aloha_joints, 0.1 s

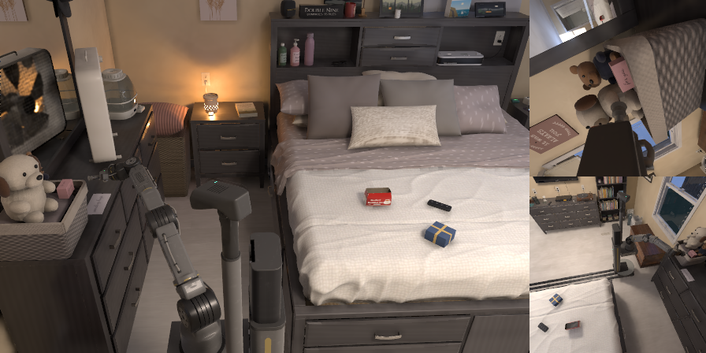R joints 58 47 -11 43 82 66 15, 534 -545 433, 97 -1 -25, -24 15 -96, 40. Torso joints 397. Base. Camera -97 1077 1406, -5 -86 -52, -100 5 1
[1.012, 0.814, -0.196, 0.756, 1.437, 1.153, 0.270, 1.00, 0.397, 0.000, 0.000, 0.000]

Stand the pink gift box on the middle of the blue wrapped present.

[0.984, 0.896, -0.169, 0.668, 1.461, 1.095, 0.282, 0.00, 0.397, 0.000, 0.000, 0.000]
